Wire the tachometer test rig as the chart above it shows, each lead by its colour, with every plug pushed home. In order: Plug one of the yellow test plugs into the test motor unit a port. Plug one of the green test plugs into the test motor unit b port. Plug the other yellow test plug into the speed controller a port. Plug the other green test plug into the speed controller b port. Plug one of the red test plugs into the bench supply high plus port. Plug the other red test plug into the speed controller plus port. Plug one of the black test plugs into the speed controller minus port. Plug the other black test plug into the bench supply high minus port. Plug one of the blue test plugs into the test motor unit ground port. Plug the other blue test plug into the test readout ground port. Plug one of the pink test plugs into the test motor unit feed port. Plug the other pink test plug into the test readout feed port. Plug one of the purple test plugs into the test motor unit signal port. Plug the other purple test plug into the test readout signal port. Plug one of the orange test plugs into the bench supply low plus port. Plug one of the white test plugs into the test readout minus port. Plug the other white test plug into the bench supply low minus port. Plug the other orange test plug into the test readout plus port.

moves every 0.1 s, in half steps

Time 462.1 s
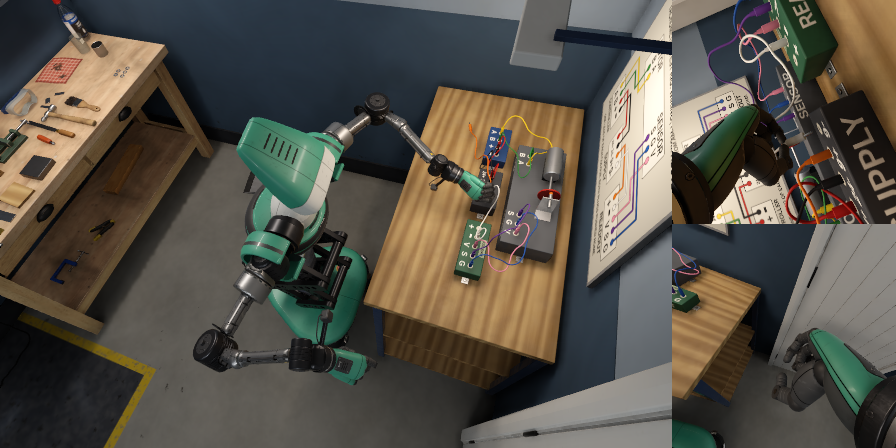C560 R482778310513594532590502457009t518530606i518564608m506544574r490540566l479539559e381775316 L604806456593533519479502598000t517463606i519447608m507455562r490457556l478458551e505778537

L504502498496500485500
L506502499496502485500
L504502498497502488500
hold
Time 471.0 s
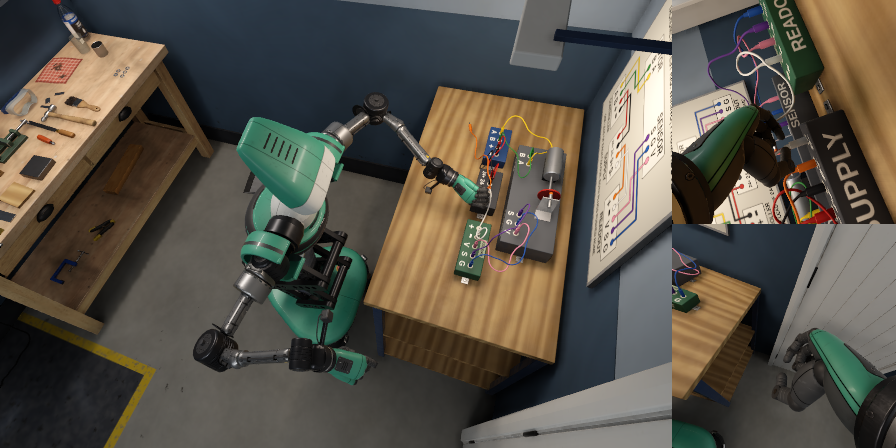C560 R482777310513594532590502457009t518530606i518564608m506544574r490540566l479539559e381775316 L598811455591539517480504598004t518467606i518439607m507457574r490460566l479461559e503779539

L444470492499498502500t500503500i500497500
L444460496498496506500
L449456502499492512500
L461454513497486518500
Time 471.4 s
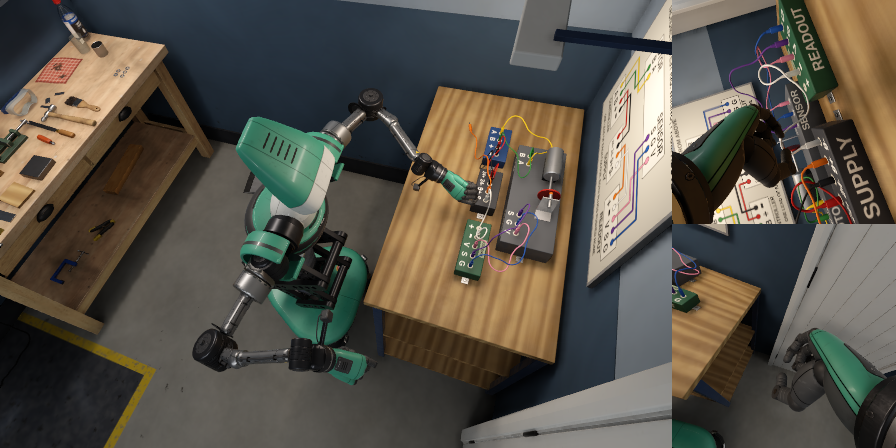C560 R482777310513594532590502457009t518530606i518564608m506544574r490540566l479539559e381775316 L587803455588544520476504597008t518470606i518436607m507457574r490460566l479461559e500777542

L471456523495482524500
L477460528494480528500
L479460529492480529500
L480460527490480527500
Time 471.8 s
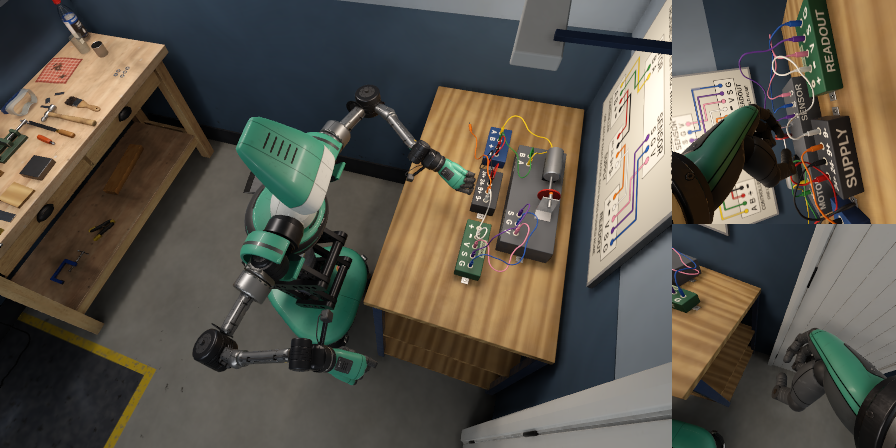C560 R482778310513594532590502457009t518530606i518564608m506544574r490540566l479539559e381775316 L581795461574561528462503593009t518470606i518436607m507457574r490460566l479461559e498773543

L480462527490480527500
L485470524491484523500
L490478517493488517500
L495488511497492508500
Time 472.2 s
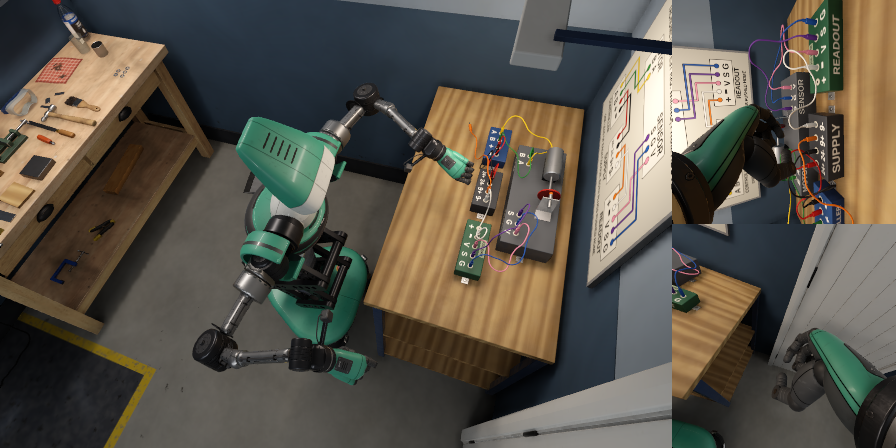C560 R482777310513594532590502457009t518530606i518564608m506544574r490540566l479539559e381775316 L578790465561573531452503588009t518470606i518436607m507457574r490460566l479461559e497771544

L498496503500496503500
hold
hold
hold
B501503503
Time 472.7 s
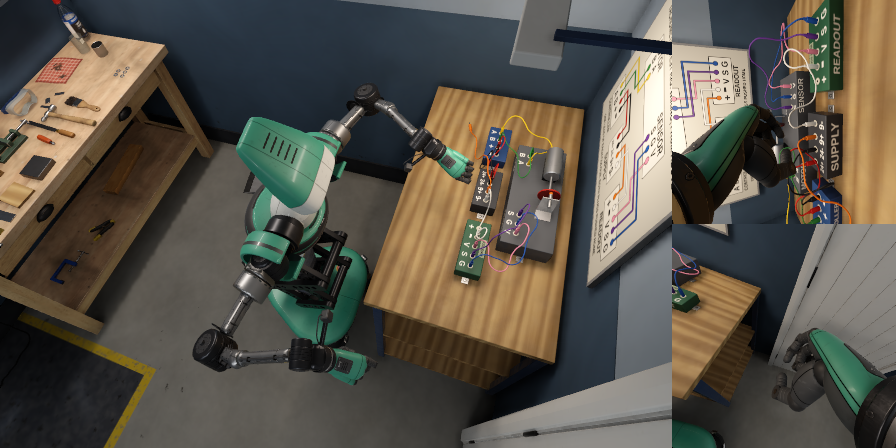C560 R482778310513594532590502457009t518530606i518564608m506544574r490540566l479539559e381775316 L577790466561573532452502587009t518470606i518436607m507457574r490460566l479461559e498771543

B503512513
L502500501 B505525528
B507539543
B509550555
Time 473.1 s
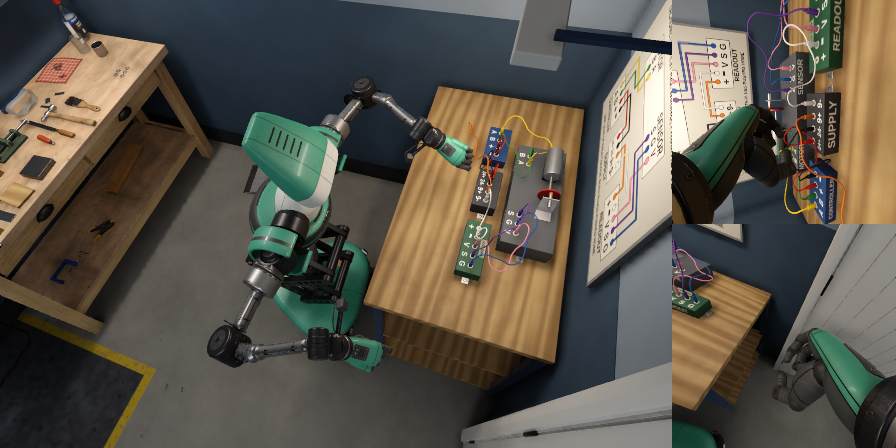C560 R492778318512594533592502462009t518530606i518564608m506544574r490540566l479539559e395775322 L579789478559572536447502585009t518470606i518436607m507457574r490460566l479461559e495771557

B510558563
B510562568
B510563570
B510561568
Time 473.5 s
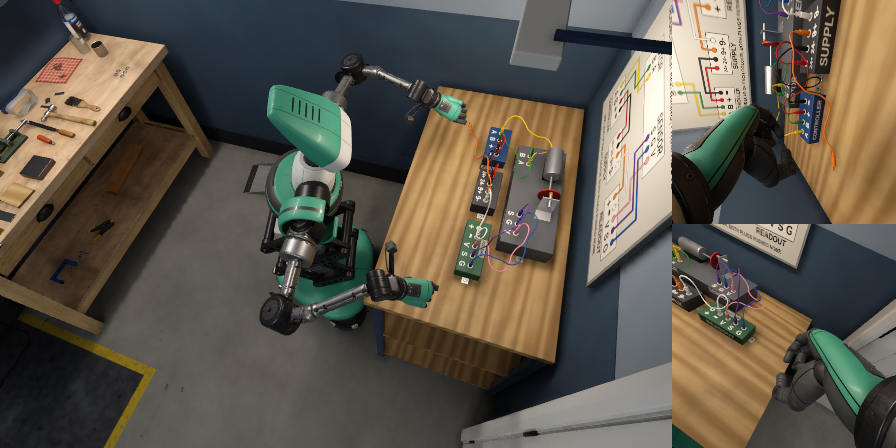C560 R530778363504594534598502483009t518530606i518564608m506544574r490540566l479539559e430775343 L581790538550573547430502572009t518470606i518436607m507457574r490460566l479461559e483771592

B510556563
B509549555
B507538543
B505526529
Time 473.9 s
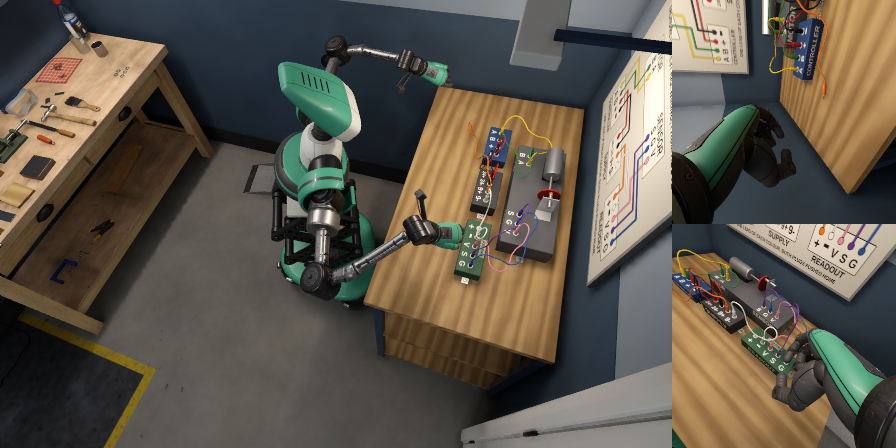C560 R551777402498594534600502499009t518530606i518564608m506544574r490540566l479539559e456775365 L573790583542573554420502559009t518470606i518436607m507457574r490460566l479461559e467771620

B502512514
hold
hold
hold
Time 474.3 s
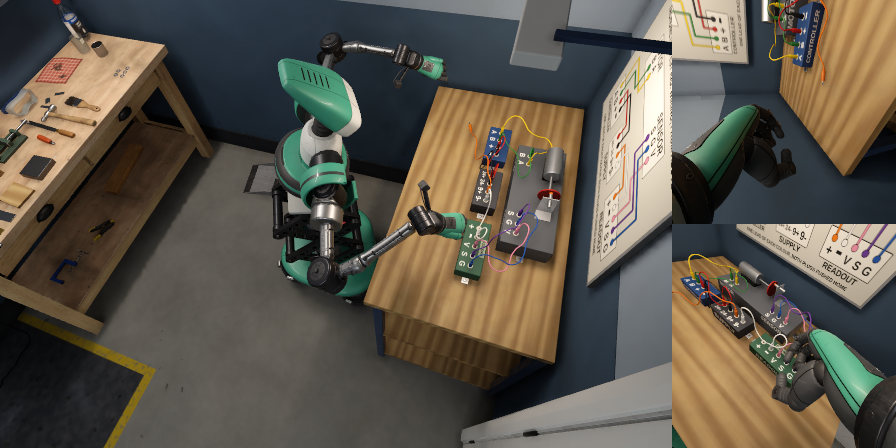C560 R553778406498594534600502501009t518530606i518564608m506544574r490540566l479539559e460775368 L570789588541573555418502557009t518470606i518436607m507457574r490460566l479461559e465771623

hold
hold
hold
hold
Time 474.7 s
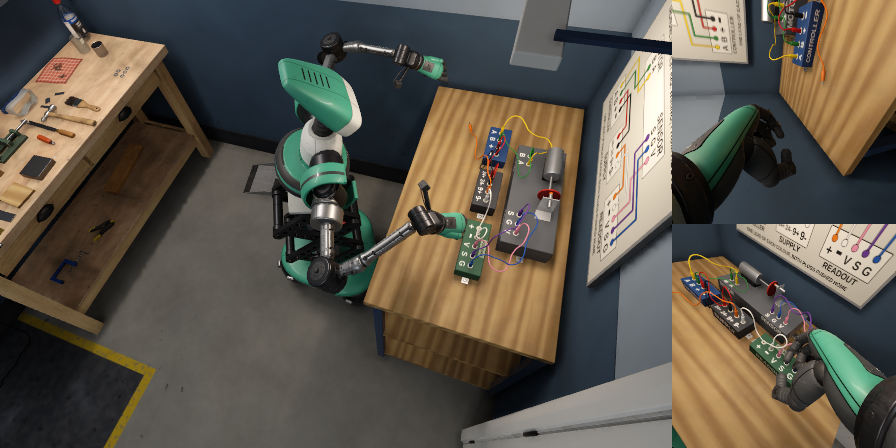C560 R553777407498594534600502501009t518530606i518564608m506544574r490540566l479539559e460775368 L570790589540573555418502557009t518470606i518436607m507457574r490460566l479461559e465771623

hold
hold
L499500502
R501502508 L496498502499498502500
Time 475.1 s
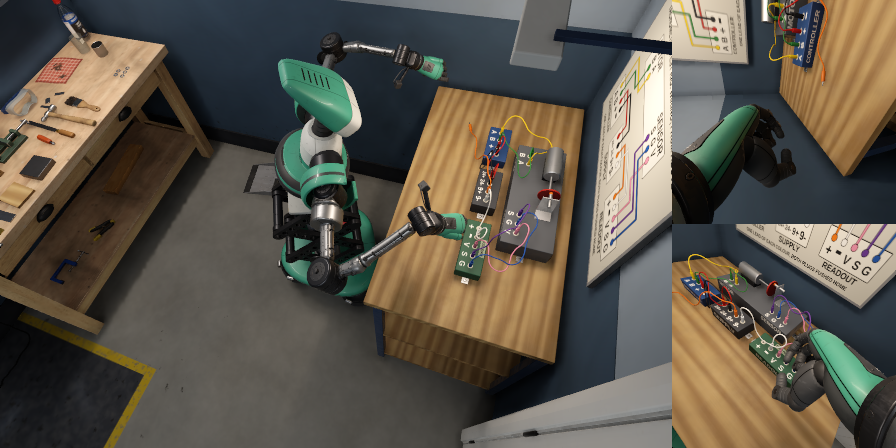C560 R553778407498594534600502501009t518530606i518564608m506544574r490540566l479539559e460775368 L570790588541573555418502557009t518470606i518436607m507457574r490460566l479461559e465771623

R508508526 L491496506494494505500
R516516549502500501500 L484492508487490508500
R527522572 L475490514481484513500
R531528587503502500500 L470488518477480515500
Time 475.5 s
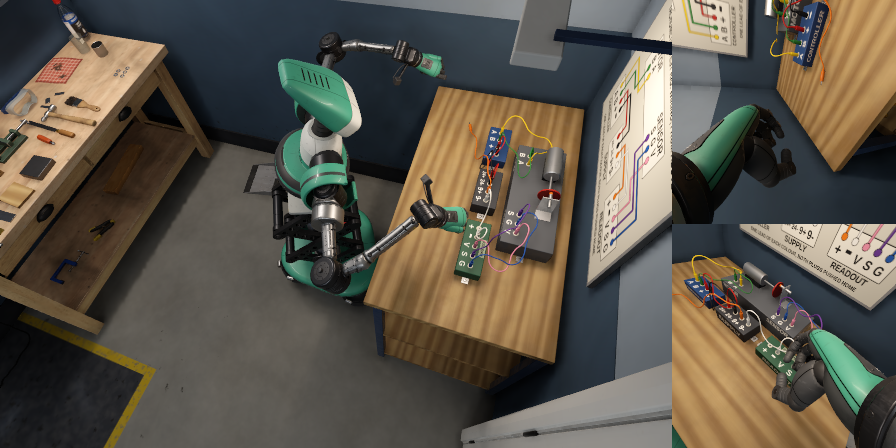C560 R556781416497594535600503501009t518530606i518564608m506544574r490540566l479539559e464774368 L567788590532579551414502551009t518470606i518436607m507457574r490460566l479461559e464771623

R533530594 L469488519475478517500
R532530595503502500500 L467488518474478516500
R532530595 L467486518472478514500
R534530596503502500500 L466486520472478512500
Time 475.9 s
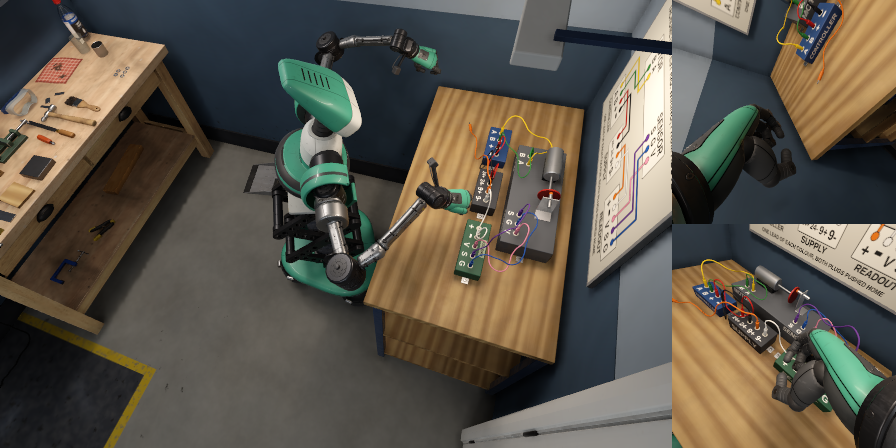C560 R563787436497593536600503500009t518530606i518564608m506544574r490540566l479539559e476771370 L559786593516591539407501537009t518470606i518436607m507457574r490460566l479461559e461770624

R534530596506502499500 L466488520472478512500
R532532595 L466488520472478512500
R533530594503500500500e576488531 L467488518473478510500
R535530595503500500500 L467486518471478509500
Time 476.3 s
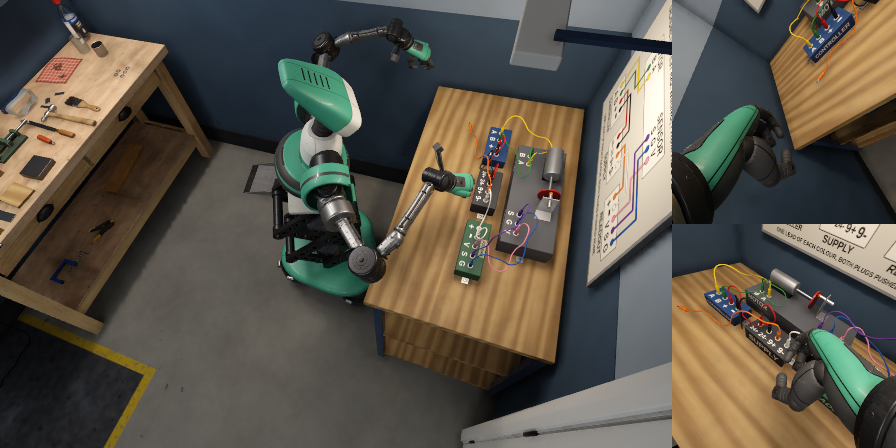C560 R569793454498592538600503500009t518530606i518564608m506544574r490540566l479539559e492770375 L552785596505597523403500524009t518470606i518436607m507457574r490460566l479461559e456770624

R534528596504502498500 L466486520470478508500
R532532595 L466488520471478506500
R532530595503502500500 L466488520470478503500
R535530595503502500500e571500559 L465488517470478503500
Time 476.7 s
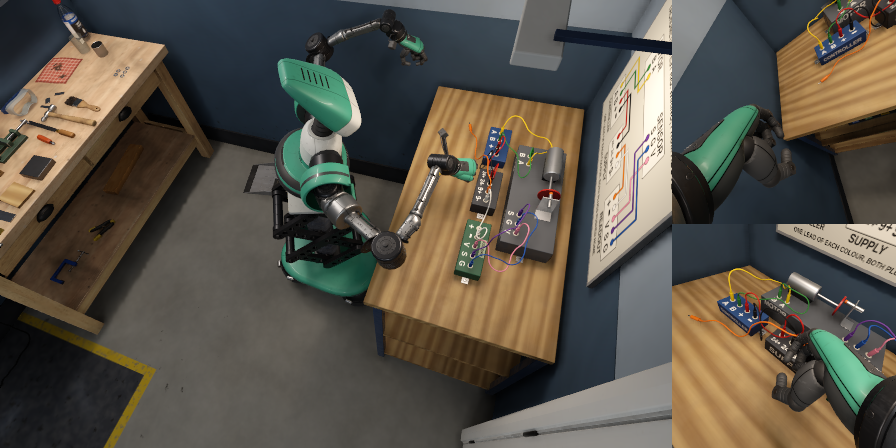C560 R577800477498592540600503499009t518530606i518564608m506544574r490540566l479539559e508770385 L544782599499600499400499506009t518470606i518436607m507457574r490460566l479461559e449771625

R535530595503502500500e567502564 L464488518469478502500
R533530594503502500500e563502570 L466488520469478502500
R532530595503502500500e557506574 L466488520470478500500
R534528596504502498500e552508578 L468488516474480498500
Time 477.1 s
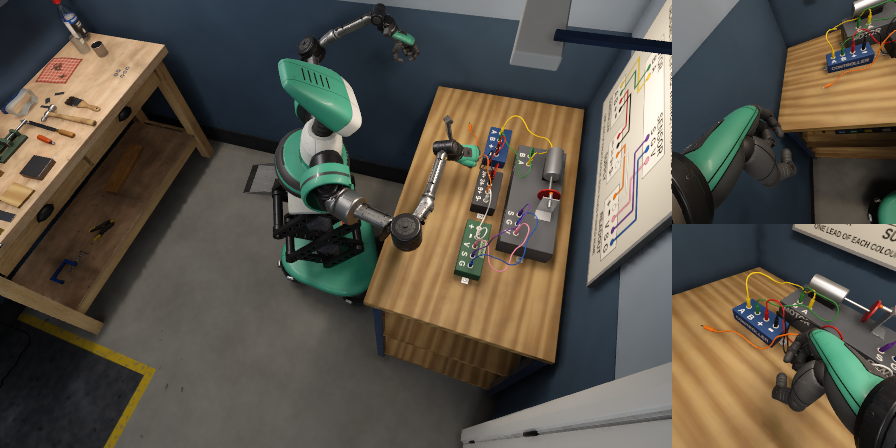C560 R584806497498591542600503498009t518530606i518564608m506544574r490540566l479539559e522770400 L537779602500597477401498490009t518470606i518436607m507457574r490460566l479461559e439772624

R535532595e547512581 L473492513478484499500
R535530595503502500500e542512585 L484494508486488499500
R535530595504502501500e535514588 L494496505493494500500
R535532595e528516590
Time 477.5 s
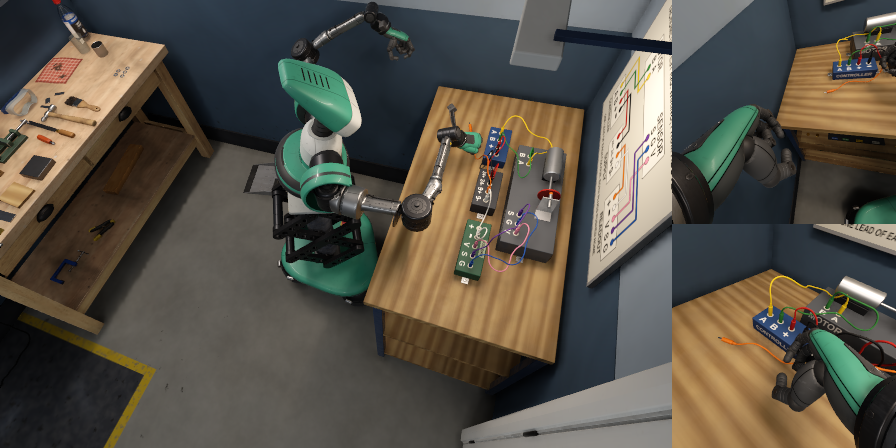C560 R591813518498590544600503498009t518530606i518564608m506544574r490540566l479539559e531773419 L533778604504594466402497481009t518470606i518436607m507457574r490460566l479461559e434774623

R536530593504502498500e524516596
R533532591e516518593
R530532581503502500500e508518588
R524532565503502500500
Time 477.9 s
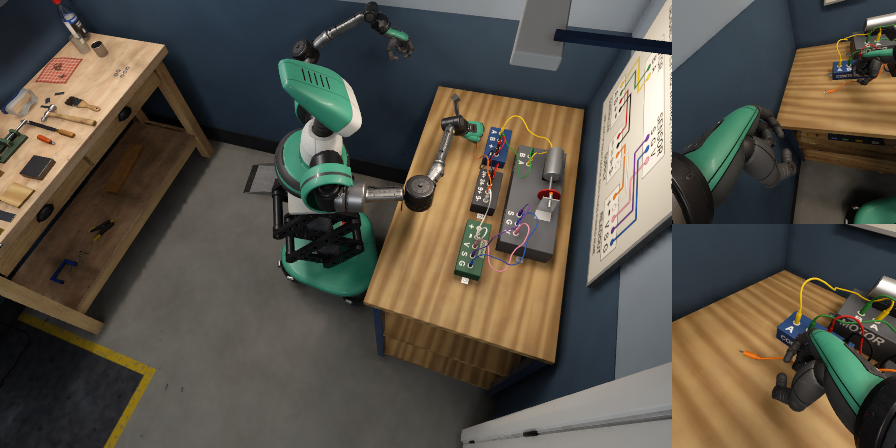C560 R598820537498589545600503497009t518530606i518564608m506544574r490540566l479539559e534776439 L533778604504594466402497481009t518470606i518436607m507457574r490460566l479461559e434774623

R518530540
R510524517
R505514504
hold
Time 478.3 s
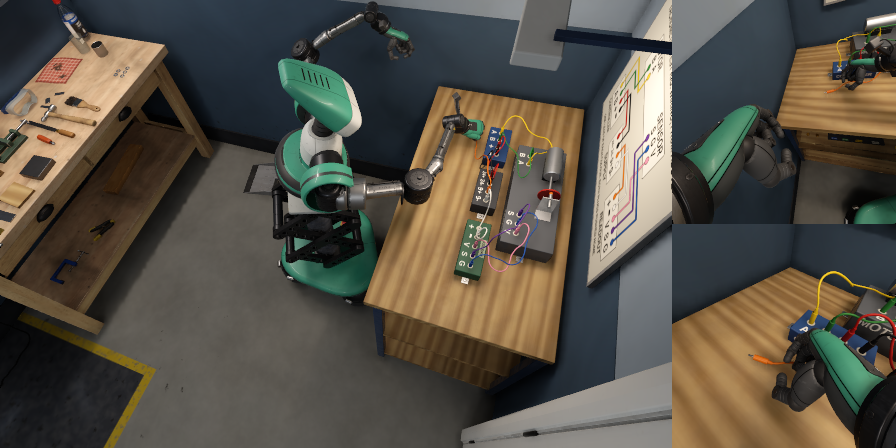C560 R600825543499589546600503497009t518530606i518564608m506544574r490540566l479539559e534779446 L533778604504594466402497481009t518470606i518436607m507457574r490460566l479461559e434774623

hold
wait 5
R501496498
hold
R500498500
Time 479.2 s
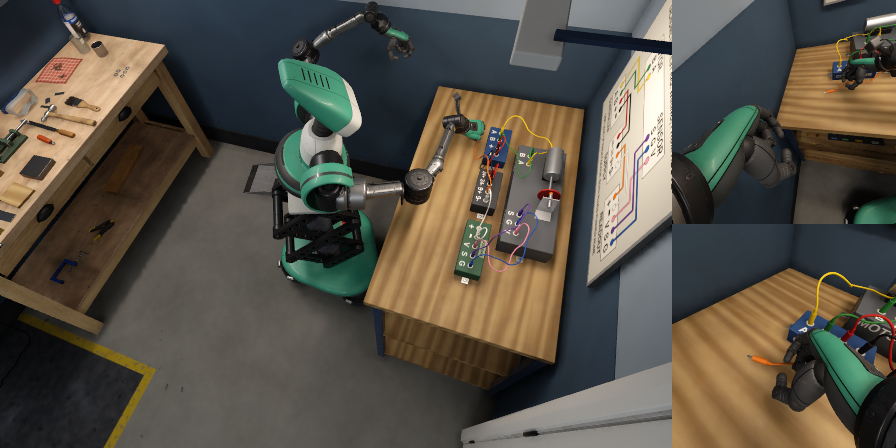C560 R600825543499589546600503497009t518530606i518564608m506544574r490540566l479539559e534779446 L533778604504594466402497481009t518470606i518436607m507457574r490460566l479461559e434774623

hold
hold
R504504508
R510510517
R516516526503500500500
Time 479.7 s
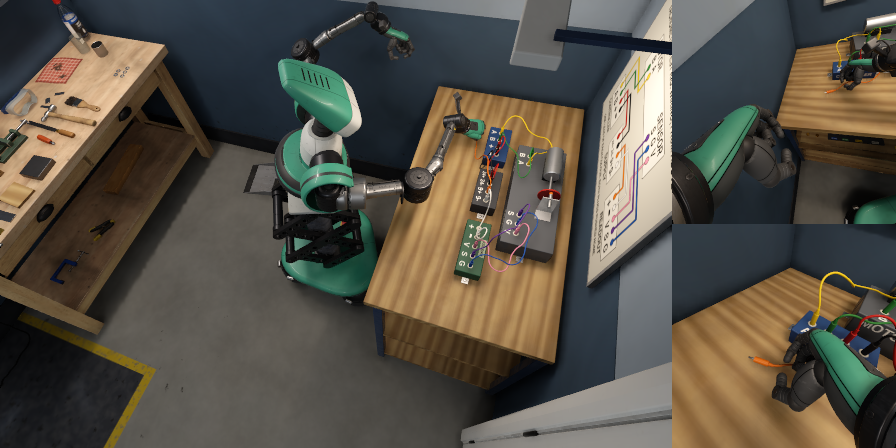C560 R601826544499589546600503497009t518530606i518564608m506544574r490540566l479539559e534780448 L533778604504594466402497481009t518470606i518436607m507457574r490460566l479461559e434774623

R519524531503502500500
R516530529
R512532521
R507532510
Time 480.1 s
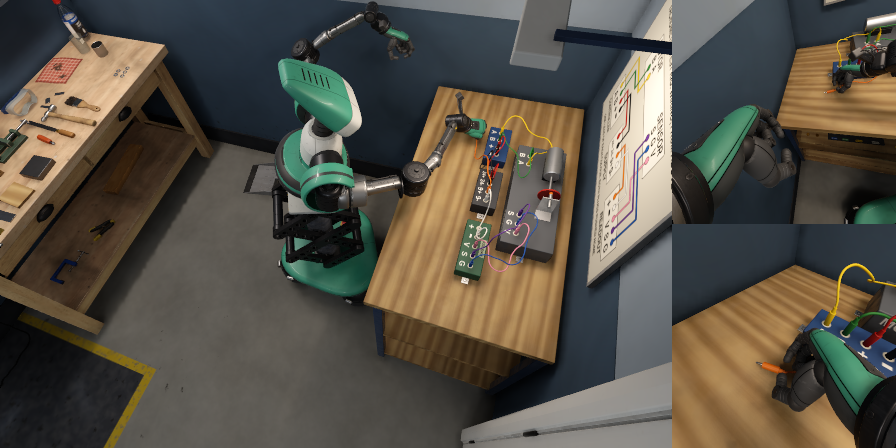C560 R605831550499588547600503496009t518530606i518564608m506544574r490540566l479539559e532783457 L533778604504594466402497481009t518470606i518436607m507457574r490460566l479461559e434774623

R502530504
R500522500
R498516499
R498512499
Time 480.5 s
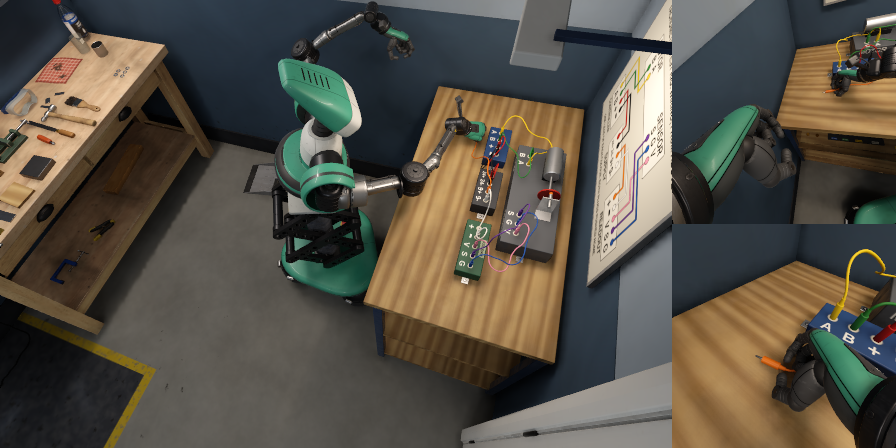C560 R605836551500588547600502496009t518530606i518563607m506544574r490540566l479539559e532785458 L533777604504594466402497481009t518470606i518436607m507457574r490460566l479461559e434774623

hold
Ri499501501
L501500498
hold
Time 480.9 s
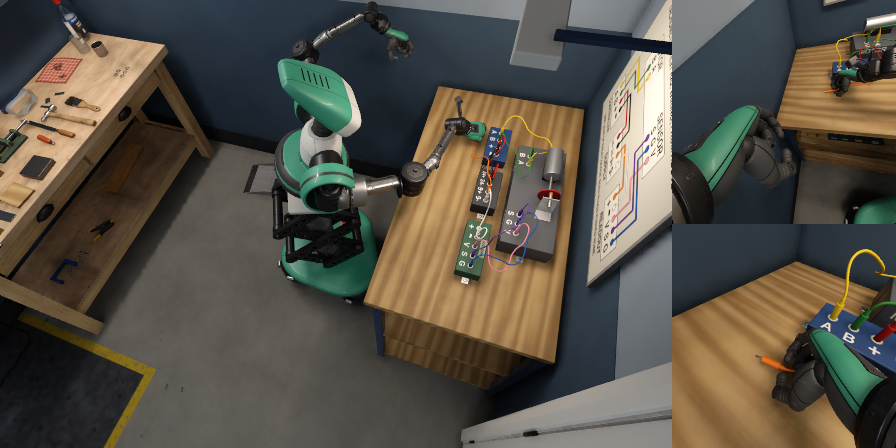C560 R605836551500588547600502496009t518530606i518563607m506544574r490540566l479539559e532786458 L533778604504594466402497481009t518470606i518436607m507457574r490460566l479461559e434774623

hold
R497502500i498501502
R499498502i498502502
R498498503
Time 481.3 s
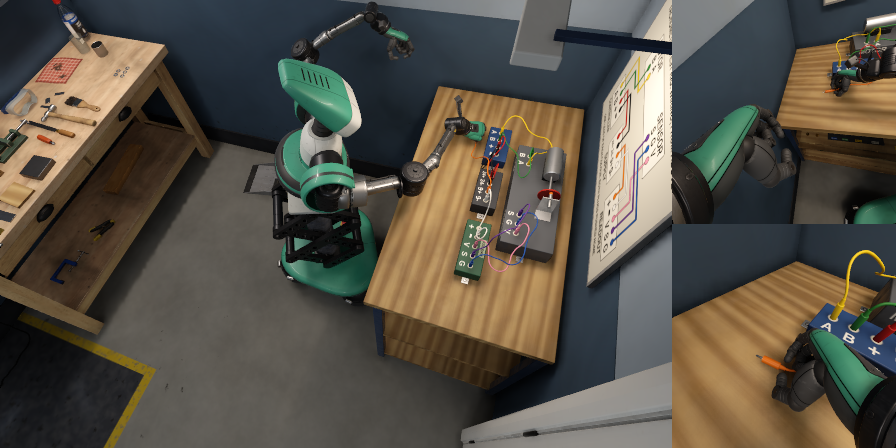C560 R605835551500588547600502496009t518530606i518564608m506544574r490540566l479539559e532785459 L533778604504594466402497481009t518470606i518436607m507457574r490460566l479461559e434774623

R496502505
R496506505
R498512503i499500501
hold
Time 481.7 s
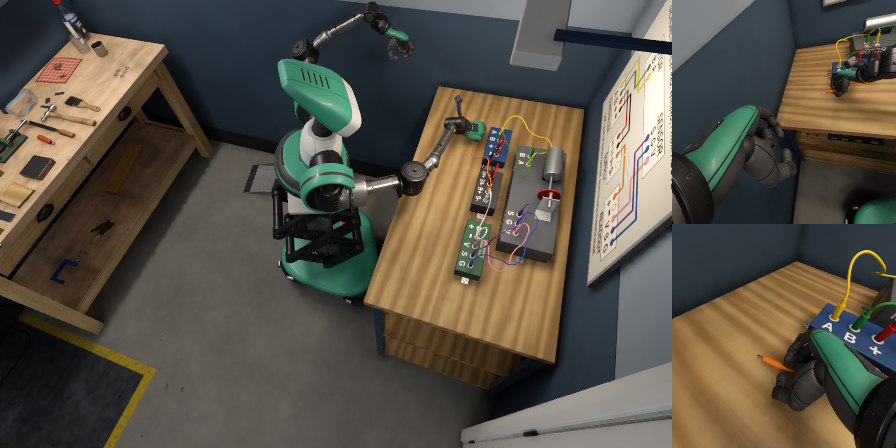C560 R605835551500588547600502496009t518530606i518565608m506544574r490540566l479539559e531786459 L533777603504594466402497481009t518470606i518436607m507457574r490460566l479461559e434774623

Rt500503500i500498501
Rt500505500i501495501
hold
Ri500496501
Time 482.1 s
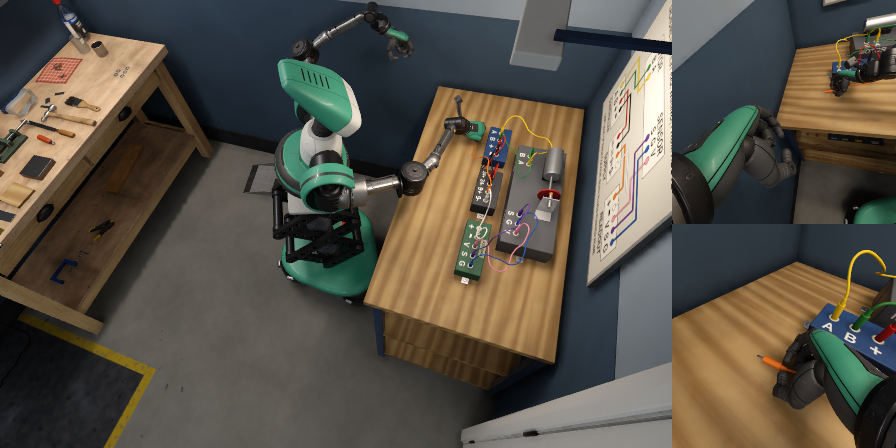C560 R605836552501588547600502496004t518534607i519561607m506544574r490540566l479539559e531786459 L533778603504594466402497481009t518470606i518436607m507457574r490460566l479461559e434774623

Ri500496501
Rt500501500i500496501
Rt500502500i500496501
Rt500503500i500496501
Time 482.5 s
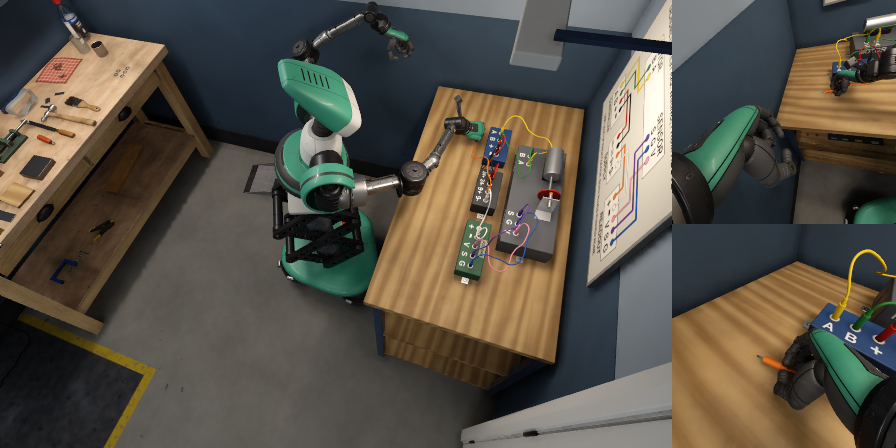C560 R605836552500588547600502496000t518535606i519557607m506544574r490540566l479539559e531786459 L533778604504594466402497481009t518470606i518436607m507457574r490460566l479461559e434774623

Ri500496501
Rt500500499i500499500
Rt500503498i501496498m500500498r500500498l500501499
Rt500507496i501493496m500500497r500500497l500500497
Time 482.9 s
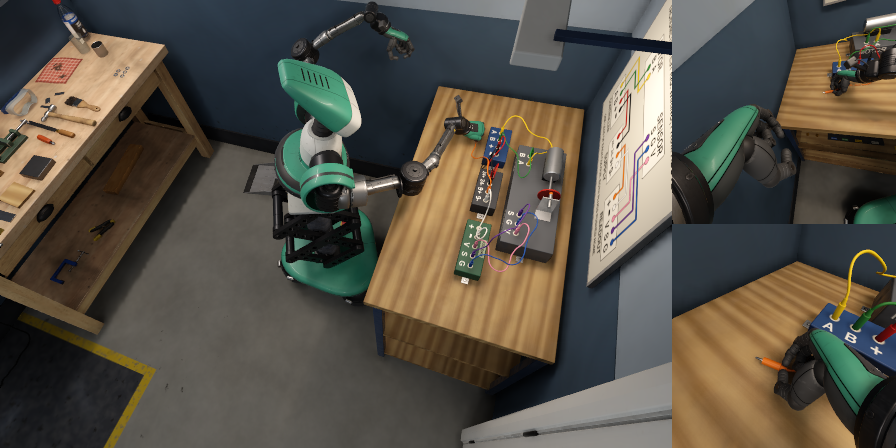C560 R605836552500588547600502496000t518536606i519556607m506544574r490540566l479539559e531786459 L533778604504594466402497481009t518470606i518436607m507457574r490460566l479461559e434774623

Ri501492496m500500497l501500497
R499504502m500500497r500500497l501500497
R497498500t501508496m500500497r500500497e501492498
R497486500m500500497l500500498e502486497
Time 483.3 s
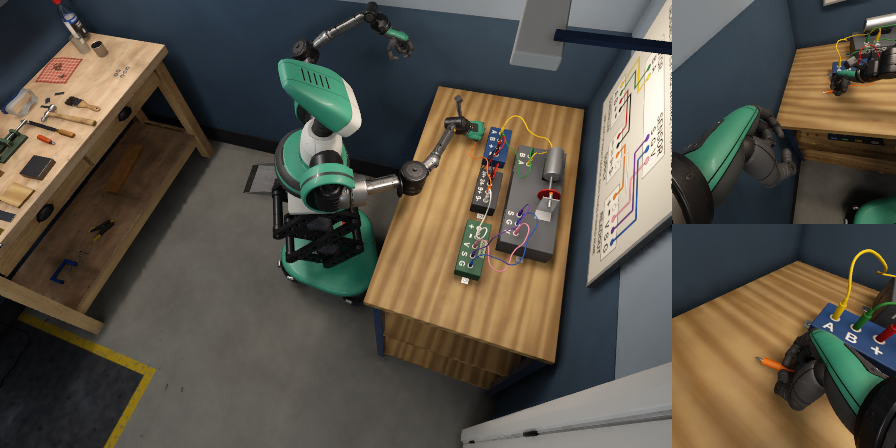C560 R605836552500588547600502496000t518536606i519556607m506544570r490540562l479539556e531785459 L533778604504594466402497481009t518470606i518436607m507457574r490460566l479461559e434774623

R500472500m500500497r500500497l500500498e504484495
R501456498t500506497i501495497m500500497l500500498e504480495
R500448500t500504498i500496498m500500497r500501497l500501498e502476497
R499446502i501496498m500500497
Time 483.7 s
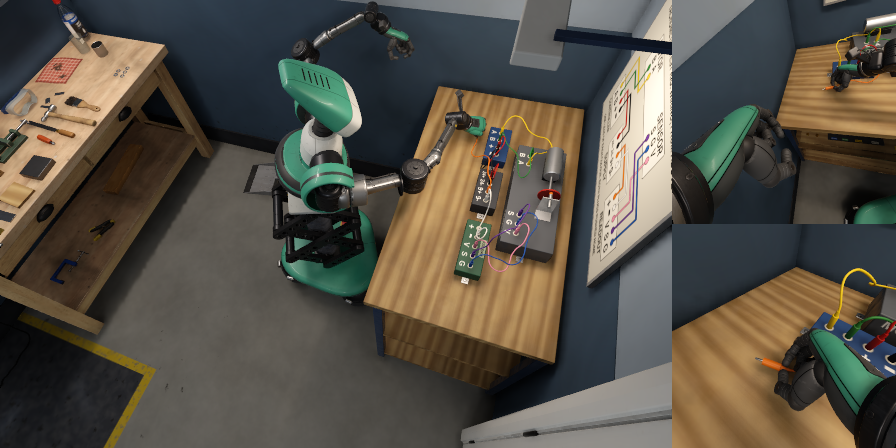C560 R605828552500588547600502496000t517536606i519556608m506544566r490540559l479540553e532781459 L533777604504594466402497481009t518470606i518436607m507457574r490460566l479461559e434774623

R498456499l500501499
R500476500r500502500l500501500
R500492500
hold
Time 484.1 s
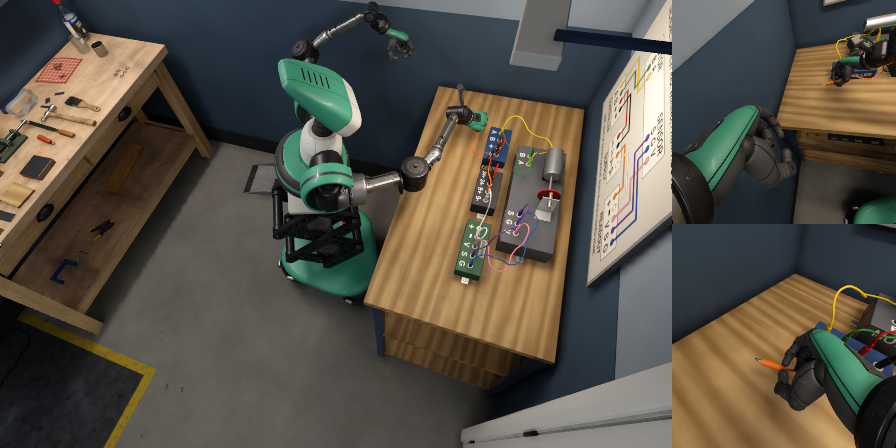C560 R605822552500588547600503496000t517536606i519556608m506544564r490542558l478541553e532778458 L533778604504594466402497481009t518470606i518436607m507457574r490460566l479461559e434774623

hold
hold
R496480485494496501500t501505498i501495498r500500499
R492460467487494501500l500500499
R486438448478490499500t501506497i501494497m500501499r499501498l500501499
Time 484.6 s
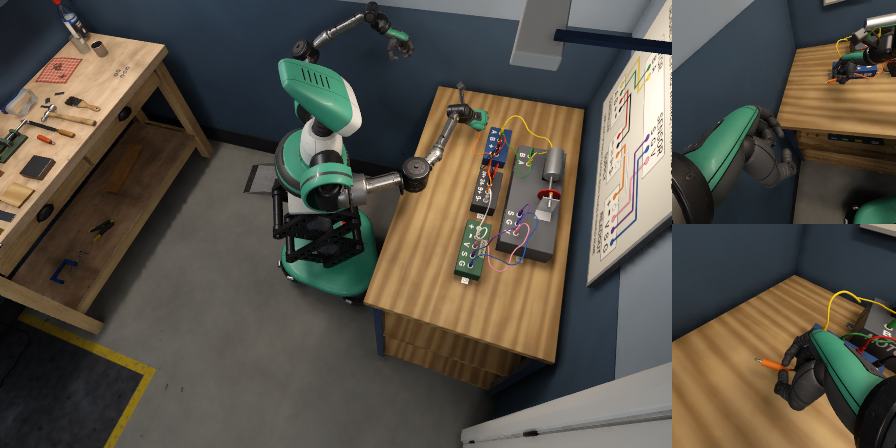C560 R604818549499590543600503498000t517536607i519556608m506544564r490542558l478541552e533776456 L533778604504594466402497481009t518470606i518436607m507457574r490460566l479461559e434774623

R482428437474488498500
R480430429471486499500t501507496i501493496e505446456
R478444425468484499500t501508496m500500499l500500499e500450453
R477464419465484497500t501509495i502491495e498460452
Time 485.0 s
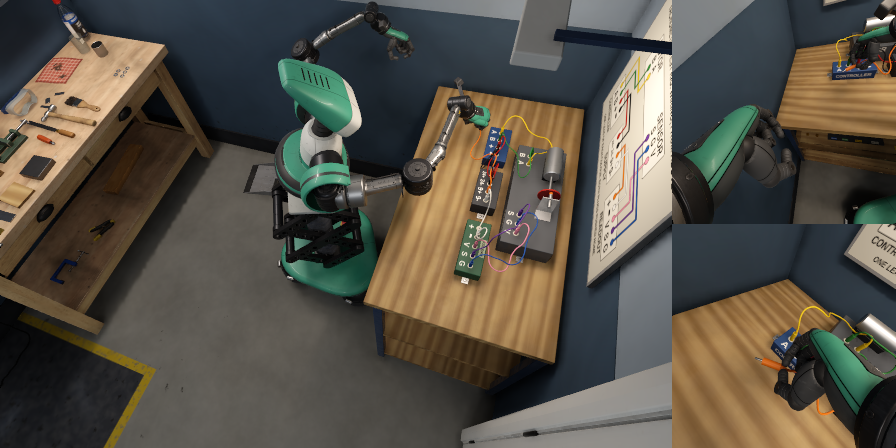C560 R600805534497597524600501506000t518536606i519556608m506545563r489543556l478542551e534766446 L533778604504594466402497481009t518470606i518436607m507457574r490460566l479461559e434774623

R477480416465484497500t501510495i502490494
R476494414464484496500t501511494i502489493
R476500414464484496500
R476500414462484495500
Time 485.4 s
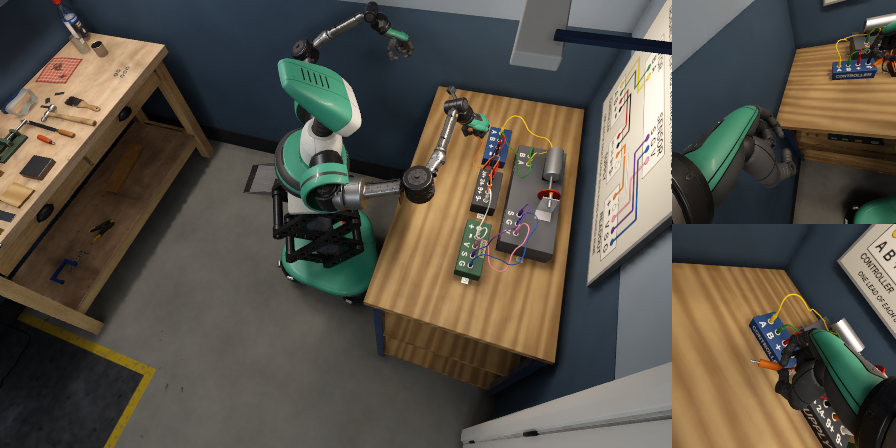C560 R595803515500600499599501517000t517538606i523553607m506545563r489543556l478542551e533761434 L533778604504594466402497481009t518470606i518436607m507457574r490460566l479461559e434774623

R476500414463484493500t502510495i498491495e488474449
R476500414464486491500
R476500414464486491500
R477500416464484491500t502511494
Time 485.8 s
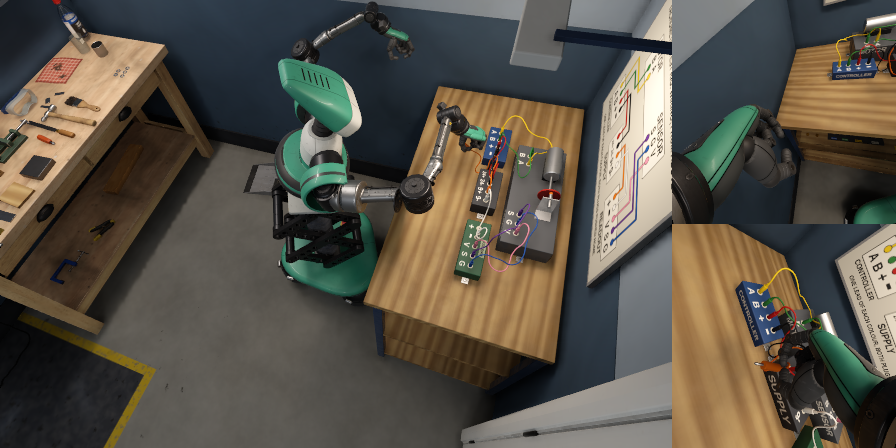C560 R591803496507596473596500527000t516538606i524552607m506545563r489543556l478542551e530757423 L533778604504594466402497481009t518470606i518436607m507457574r490460566l479461559e434774623

R477500416465484490500
R476500414467486488500e474484444
R476500414467486488500e470482443
R475500415467486488500
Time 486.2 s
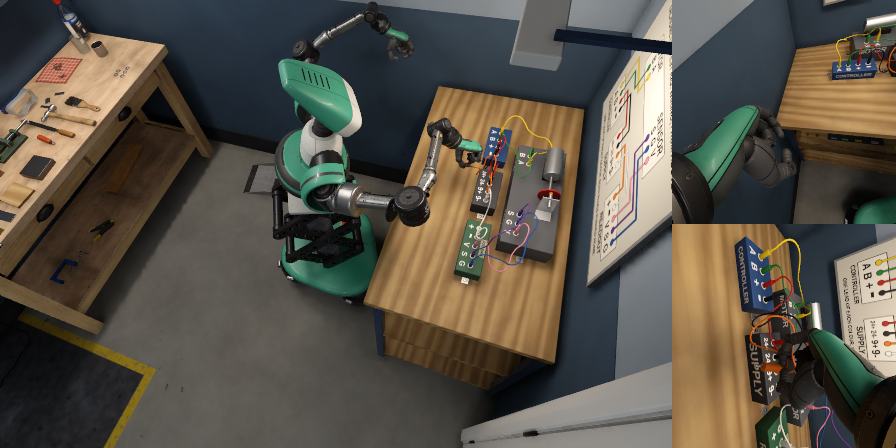C560 R587802477519586452593500538000t516539606i524552607m506545563r489543556l478542551e524754410 L533778604504594466402497481009t518470606i518436607m507457574r490460566l479461559e434774623

R475500415466486485500
R476502414467486484500
R478500415467486484500
R476502414467486484500e452506440
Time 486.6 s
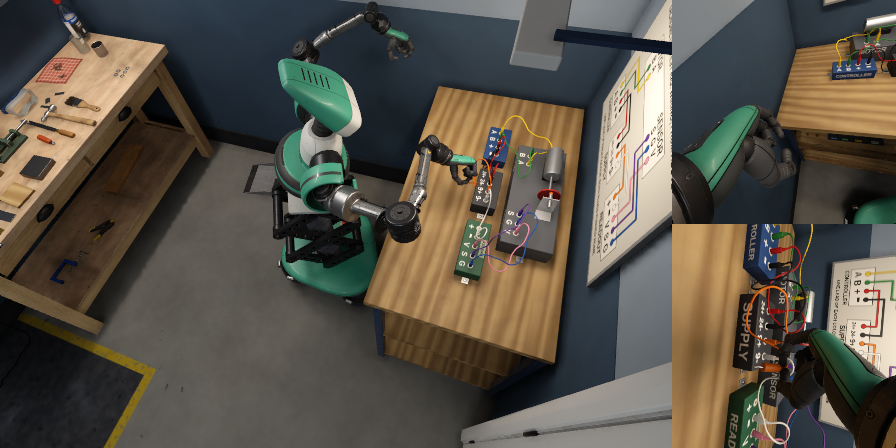C560 R582802458534569437588499547000t516539606i524552607m506545563r489543556l478542551e516755397 L533778604504594466402497481009t518470606i518436607m507457574r490460566l479461559e434774623

R476504414469486482500e444512434
R476508414470486480500e440526436
R478514415471486482500e433532436
R487518423475488484500t503509495i497493496e437536447
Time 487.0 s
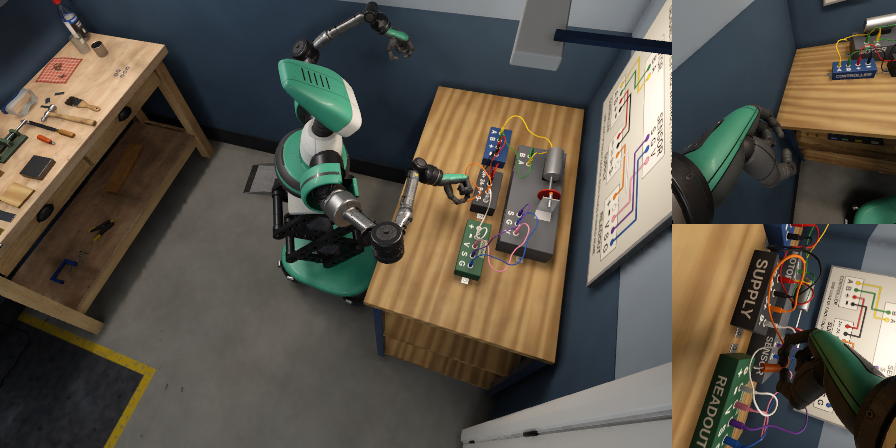C560 R578803440550549428582499557000t516539606i524552607m506545563r489543556l478542551e503760383 L533778604504594466402497481009t518470606i518436607m507457574r490460566l479461559e434774623

R498516432479490485500t503506497i496496498r500500499e441542455
R516520447485494489500t502505498i495497499e461544472 Le502504501
R532518464492498494500
R536514477i499495497
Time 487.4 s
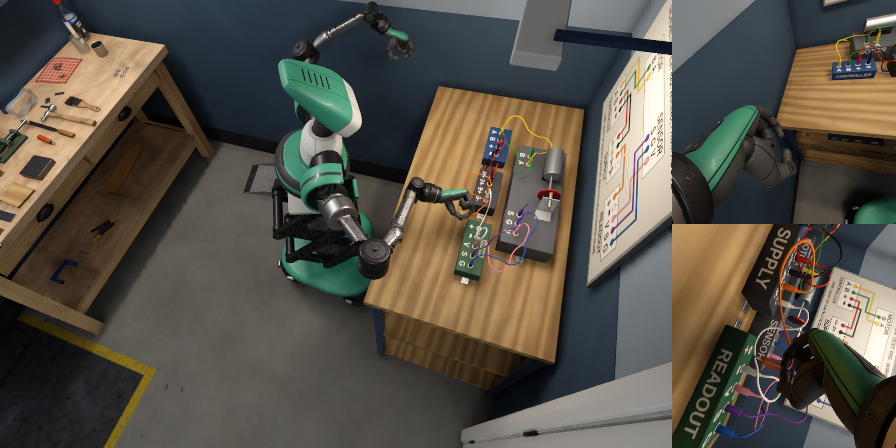C560 R581806428557536426579499561000t515539607i519553608m506545563r490543556l478542551e495767377 L533777604504594466402497481009t518470606i518436607m507457574r490460566l479461559e434774623

R529512487
R516506495
R506500499
hold
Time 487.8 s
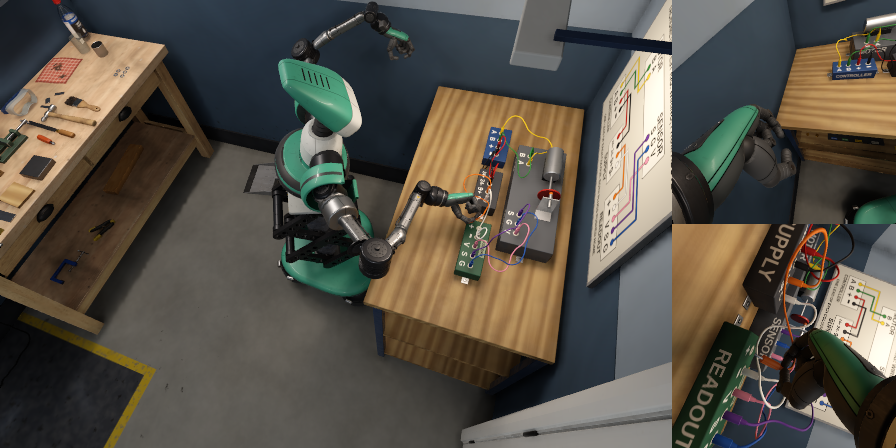C560 R585808427557536426579500561000t516538607i519553608m506545563r490543556l478542551e496767377 L533778604504594466402497481009t518470606i518436607m507457574r490460566l479461559e434774623

hold
hold
hold
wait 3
R502502497494500495500
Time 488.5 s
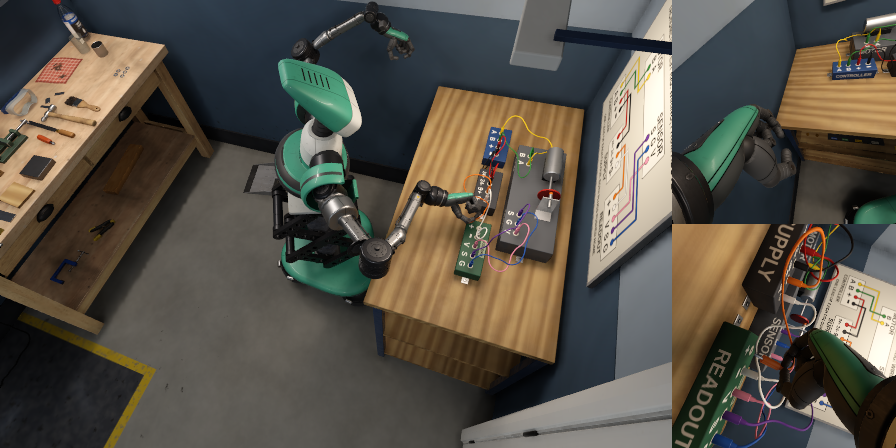C560 R585808427557536426579499561000t516538607i519553608m506545563r490543556l478542551e496767377 L533778604504594466402497481009t518470606i518436607m507457574r490460566l479461559e434774623

R506504495487500491500
R510506490482500487500
R511506488480500483500e511516505
R510504490480500483500e511518505
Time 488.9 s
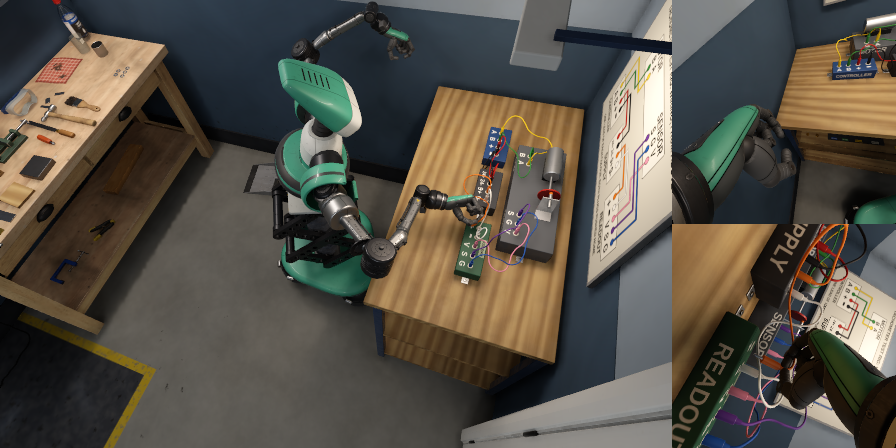C560 R587808425560520422579499561000t516538607i519553608m506545563r490543556l478542551e498769378 L533778604504594466402497481009t518470606i518436607m507457574r490460566l479461559e434774623

R508504493484500488500
R504502498490498493500
hold
hold
